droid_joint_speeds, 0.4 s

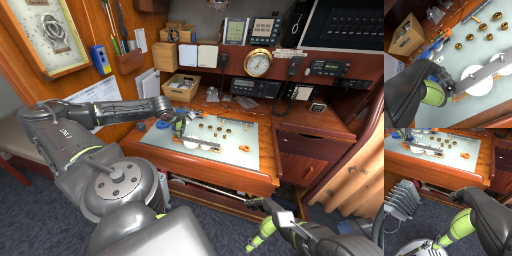R joints 24 -6 -44 119 -146 101 -145, 281 141 64, -42 30 -86, 73 67 -12, 96, tips 15 -12 123, 21 106 124, 4 106 125, -13 107 122, -28 104 102. L joints 89 117 -99 120 55 -58 56, 293 576 64, 0 0 -100, -74 -67 0, 10, tips 15 -34 125, 23 -59 125, 6 -59 125, -10 -43 55, -22 -42 51. Torso joints 349. Base. Head 59 38. Camera 63 78 530, 40 67 -62, 86 -51 0

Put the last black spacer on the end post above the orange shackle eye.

[0.00, 0.00, 0.00, 0.00, 0.00, 0.00, 0.00, 0.00, 0.000, 0.000, 0.000, 0.000, 0.000, 0.000, 0.000, 0.000, 0.000, 0.000, 0.000, 0.000, 0.000, 0.000, 0.000, -0.01, -0.01, -0.07, -0.01, -0.06, 0.06, 0.05, 1.00, 0.000, 0.000, 0.000, 0.000, 0.000, 0.000, 0.000, 0.000, 0.000, 0.000, 0.000, 0.000, 0.000, 0.000, 0.000, 0.000, 0.000, 0.000, 0.000, 0.00, 0.00]
